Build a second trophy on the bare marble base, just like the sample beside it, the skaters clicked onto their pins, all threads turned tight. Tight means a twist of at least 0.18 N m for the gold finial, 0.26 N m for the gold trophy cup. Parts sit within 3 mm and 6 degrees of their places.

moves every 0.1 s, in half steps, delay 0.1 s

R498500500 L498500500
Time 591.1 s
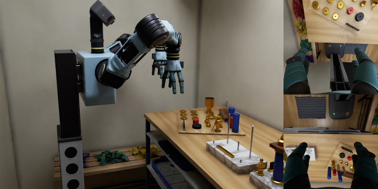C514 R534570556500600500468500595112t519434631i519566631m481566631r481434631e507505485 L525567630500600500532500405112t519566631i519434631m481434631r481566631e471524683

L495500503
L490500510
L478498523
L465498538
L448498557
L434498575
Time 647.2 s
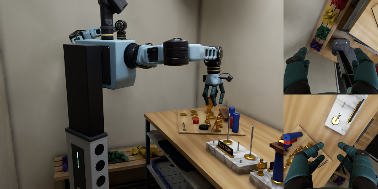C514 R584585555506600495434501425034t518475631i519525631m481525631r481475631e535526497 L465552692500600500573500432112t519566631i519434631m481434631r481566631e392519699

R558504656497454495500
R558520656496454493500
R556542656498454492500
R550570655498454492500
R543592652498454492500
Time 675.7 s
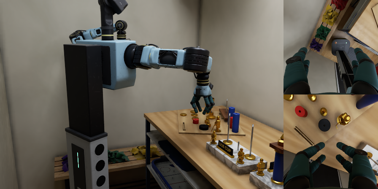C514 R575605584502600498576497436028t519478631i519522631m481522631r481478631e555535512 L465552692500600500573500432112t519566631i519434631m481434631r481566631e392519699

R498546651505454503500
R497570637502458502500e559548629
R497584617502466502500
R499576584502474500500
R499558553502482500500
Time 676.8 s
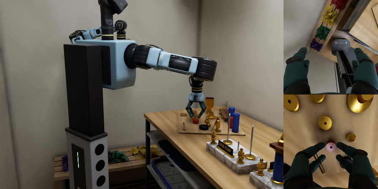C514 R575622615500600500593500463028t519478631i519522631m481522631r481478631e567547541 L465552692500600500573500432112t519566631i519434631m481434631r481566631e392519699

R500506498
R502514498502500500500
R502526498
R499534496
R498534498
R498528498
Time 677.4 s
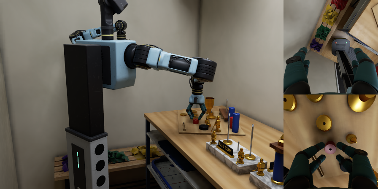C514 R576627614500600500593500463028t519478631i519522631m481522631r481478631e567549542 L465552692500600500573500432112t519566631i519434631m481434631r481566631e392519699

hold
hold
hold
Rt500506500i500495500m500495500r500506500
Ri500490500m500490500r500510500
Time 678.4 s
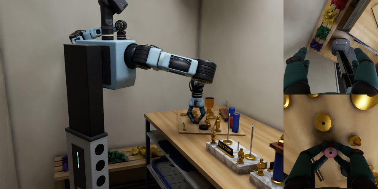C514 R575630614500600500593500463012t519486630i519514631m481514630r481487630e567549542 L465552692500600500573500432112t519566631i519434631m481434631r481566631e392519699

hold
Rr500514494
hold
Rr500514494
Rt500508497i500486494m500487494r500515493
Rm500486494
Rt500509497r500516493
Rt499509496i500485493m500485493
R500492498i500484492r500517492
R500478498t499509496m500484493
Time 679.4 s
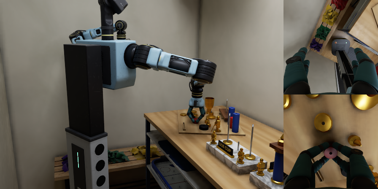C514 R576629614500600500593500463006t519489629i519512630m481511629r481489630e567549542 L465552692500600500573500432112t519566631i519434631m481434631r481566631e392519699

R499452496i500483492m500484492r500517491
R499424494500502500500t500510496m500483492r500518491
R502406479500506500500
R508398460500514500500t500511495i500481491m500481491r500519490
R514400430500524500500
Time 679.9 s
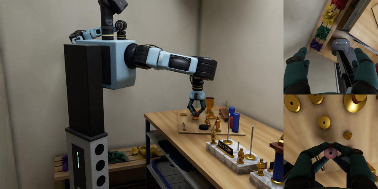C514 R576615612500600501592500460006t519489629i519511630m481511629r481489629e567544537 L465552692500600500573500432112t519566631i519434631m481434631r481566631e392519699

R522404400498534502500m500482491
R527410374498542502500
R532414355498548502500
R534414346498550500500
R535414342498552500500
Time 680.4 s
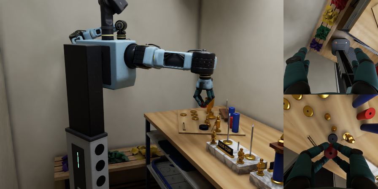C514 R581598591500600501579501439006t519489629i519511630m481511629r481489629e560537519 L465552692500600500573500432112t519566631i519434631m481434631r481566631e392519699

R535414342498552500500e414474407
R535414342498554500500e413480422
R535418342498554502500e417488435
R535424340498554502500e422486447
R535440340498554500500e430494457
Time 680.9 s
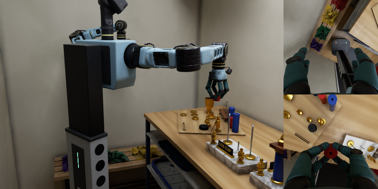C514 R590579555500600501548501412006t519489629i519511630m481511629r481489629e538530498 L465552692500600500573500432112t519566631i519434631m481434631r481566631e392519699

R533460342498554500500
R534492344498552500500
R534526346498552500500
R530560357498548500500
R526588376498542498500
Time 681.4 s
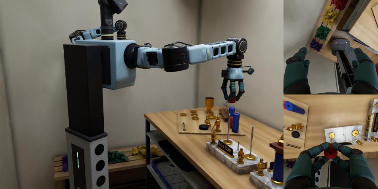C514 R597578524500600502513502401006t519489629i519511630m481511629r481489629e527529492 L465552692500600500573500432112t519566631i519434631m481434631r481566631e392519699

R520606406498530498500e487508495
R512614436498520498500e498512498
R505614462498512498500e509514502
R500610482e511512504
R498596492e515514505
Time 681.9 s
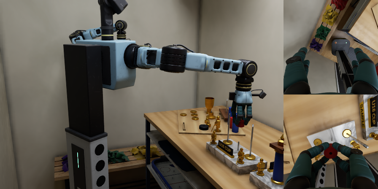C514 R600601511500600501498501400006t519489629i519511630m481511629r481489629e527531492 L465552692500600500573500432112t519566631i519434631m481434631r481566631e392519699

R497572496t499510496i501481491m501482491r501520490
R498544498
hold
R496506499
hold
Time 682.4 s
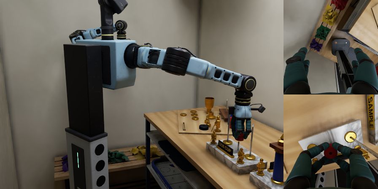C514 R600611510500600500497500400006t519489629i519511630m481511629r481489629e529532493 L465552692500600500573500432112t519566631i519434631m481434631r481566631e392519699

hold
hold
R498502500t499513494i501478488m501478488r501524487
R496508501t499518490i501471482m501472482r501530480
R496514501t499519490i501470481m501471481r501531479
R496518499i501470481m501470481r501531480
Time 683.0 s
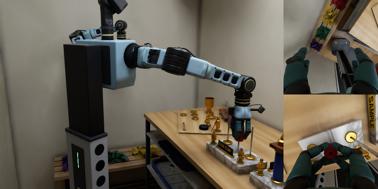C514 R600612510500600500497500400005t519490629i519511629m481510629r481490629e529532493 L465552692500600500573500432112t519566631i519434631m481434631r481566631e392519699

R496520499i501470481m501470481r501530480
R496520499i501470481m501471481r501530480
R498522500i501470481m501471481r501530480
R498526500
R498526500
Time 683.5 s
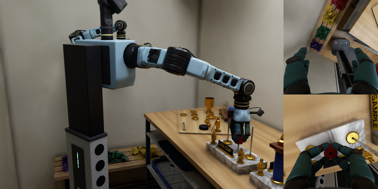C514 R599615510501600500497500400004t519490629i519510629m481510629r481490629e530532493 L465552692500600500573500432112t519566631i519434631m481434631r481566631e392519699

R500526498
R500524498
hold
hold
hold
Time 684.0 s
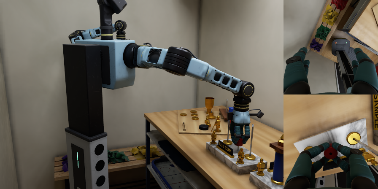C514 R599617510501600500497500400004t519490629i519510629m481510629r481490629e531533494 L465552692500600500573500432112t519566631i519434631m481434631r481566631e392519699

R500520500
R500526500
R500536500
R500544500
R500546500
R500544498
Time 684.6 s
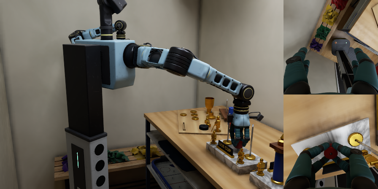C514 R599621510501600500497500400004t519490629i519510629m481510629r481490629e533533494 L465552692500600500573500432112t519566631i519434631m481434631r481566631e392519699

R500538498
R500534498e509508504
Re507508503
hold
hold
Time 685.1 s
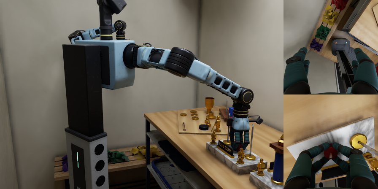C514 R599624510501600500497500400004t519490629i519510629m481510629r481490629e534534495 L464552692500600500573500432112t519566631i519434631m481434631r481566631e393519699

hold
R500518498
R500512498
R500506498
R500500498t500514493i500477487m500477487r500523487
R498500500500500500500t500505498i500492497m500492497r500508497
Rt500499500i500501500m500501500r500499500
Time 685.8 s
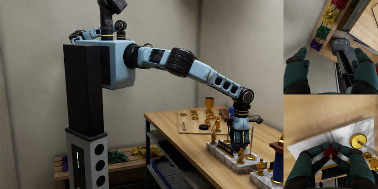C514 R600623510500600500497500400005t519490629i519510629m481510629r481490629e533534495 L465552692500600500573500432112t519566631i519434631m481434631r481566631e393519699

Rt500497500i500503500m500503500r500497500
Rt500495500i500504500m500504500r500496500
hold
hold
R498498498i500501500m500502500
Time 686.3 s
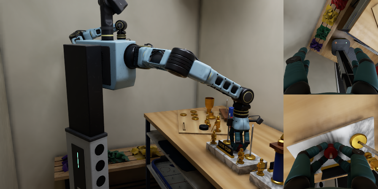C514 R600624510500600500497500400015t519484629i519515630m481515629r481485629e533534495 L465552692500600500573500432112t519566631i519434631m481434631r481566631e393519699

R498496498t499500500m500501500
R498484498i500501500r500499500
R498468498t499498501i500503501m500502501r500497501
R498440498t500497501i500504501m500503501r500496501e480494490
R498414500t500496502i500504501m500504501r500496501e475492489
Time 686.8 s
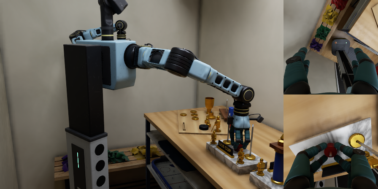C514 R600619510501600500497500400019t519483630i519518630m481517630r481483630e531533494 L465552692500600500573500432112t519566631i519434631m481434631r481566631e393519699

R498396500m500504501r500496501e471490488
R496388501t500498501e473488489
R495384505e480490492
R493386514500498500500t500494500i500507500m500507500r500493500
R488396533500496500500t500483500i500517500m500517500r500483500
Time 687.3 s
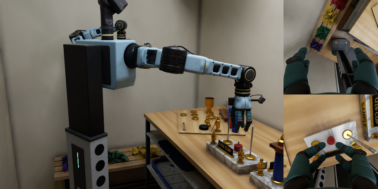C514 R599597511501600500497500400026t519479631i519521631m481521631r481479631e526531491 L465552692500600500573500432112t519566631i519434631m481434631r481566631e392518699

R481410559500492502500
R471438590500488502500i500512500
R465464617500484502500e520500508
R459490637500482502500r500498500e529502512
R457510648500482502500e542506518
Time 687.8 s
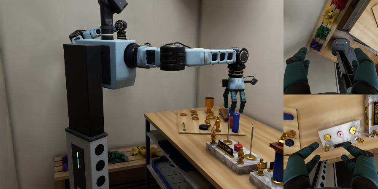C514 R595585529501600500506500400057t519463631i519536631m481537631r481463631e527529492 L465552692500600500573500432112t519566631i519434631m481434631r481566631e392519699

R453538650500482502500e554506526
R453562652502480502500e566510533
R452586653502480502500e579516545
R453602652502480500500
R453610650502480500500
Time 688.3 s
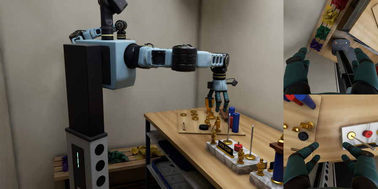C514 R586598560500600499519499402058t519463631i519537631m481537631r481463631e541531500 L465552692500600500573500432112t519566631i519434631m481434631r481566631e392519699

R454614646502482500500
R456612634502484502500
R462604614502486502500
R470582582502488500500
R478558553
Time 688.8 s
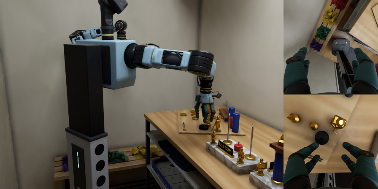C514 R579620586499600499530499405058t519463631i519537631m481537631r481463631e559538518 L465552692500600500573500432112t519566631i519434631m481434631r481566631e392519699

R488532529
R493516514504498499500
hold
hold
hold
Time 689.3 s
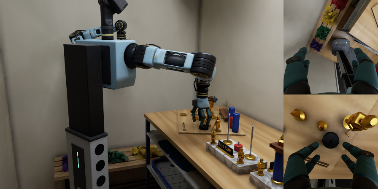C514 R577624590500600500532500405058t519463631i519537631m481537631r481463631e560540521 L465552692500600500573500432112t519566631i519434631m481434631r481566631e392519699

R500504498
R500512498
R500524498
R500534498
R500534498
R500526500
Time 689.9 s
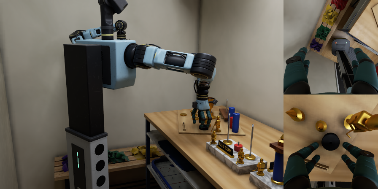C514 R577628590500600500532500405058t519463631i519537631m481537631r481463631e561541522 L465552692500600500573500432112t519566631i519434631m481434631r481566631e392519699

R498514500
hold
hold
Rt500505500i500495500m500495500r500505500
hold
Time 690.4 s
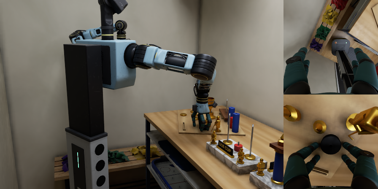C514 R577631590500600500532500405057t519464631i519536631m481537631r481463631e561542523 L465552692500600500573500432112t519566631i519434631m481434631r481566631e392519699

Rt500505500i500495500r500505500
Rt500505500i500495500m500495500r500505500
Rt500503500i500495500m500495500r500505500
Rt500510498i500485497m500485497r500515497
Rt500504499i500494499m500495499r500505499
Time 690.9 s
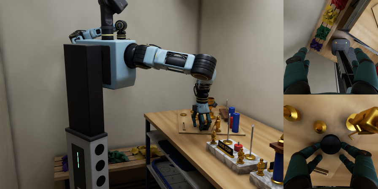C514 R577631590500600500532500405043t519470631i519530631m481528630r481472631e561542523 L465552692500600500573500432112t519566631i519434631m481434631r481566631e392519699

Rt500510498i500485497m500487498r500513497
Rt500513497i500481495m500488497r500513496
Rt500509498i500486496m500493498r500507498
Rt500509499i500488498m500499500r500501500
Rt500506499i500490498m500505502r500494502
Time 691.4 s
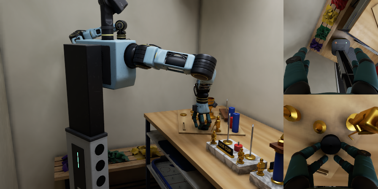C514 R577631590500600500532500405041t519472631i519529631m481515628r481485627e561542523 L465552692500600500573500432112t519566631i519434631m481434631r481566631e392519699

Rt500505500i500492499m500507503r500493503
Rt500504500i500493499m500507502r500493502
Ri500494499m500506501r500494501
R498492498t500503500i500495500m500505501r500495501
R500478498i500496500
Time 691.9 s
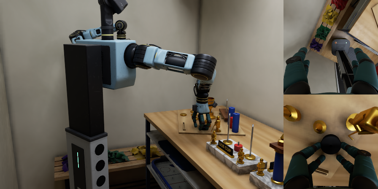C514 R577631590500600500532500405043t519471631i519530631m481524630r481476630e561542523 L465552692500600500573500432112t519566631i519434631m481434631r481566631e392519699

R501450496500504500500m500503500
R502420489500508500500t500502499i500496499m500502500r500498500
R505398473498522500500m500502500
R514384448498540500500
R524380416498566500500
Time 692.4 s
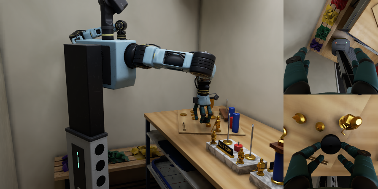C514 R579615587500600500522500402043t519471631i519530631m481527631r481474630e558537516 L465552692500600500573500432112t519566631i519434631m481434631r481566631e392519699

R534378385500590500500
R540380363500608500500e412474410
R543380350500618500500e408486421
R544392346500622502500
R546412344500624502500
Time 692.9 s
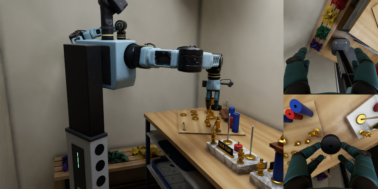C514 R587590560501600501451501413043t519471631i519530631m481527631r481474630e540532499 L465552692500600500573500432112t519566631i519434631m481434631r481566631e392519699

R546442344498626502500
R546468344498626500500
R545488348498622500500e459498480
R542498355498614500500
R536514374498598500500
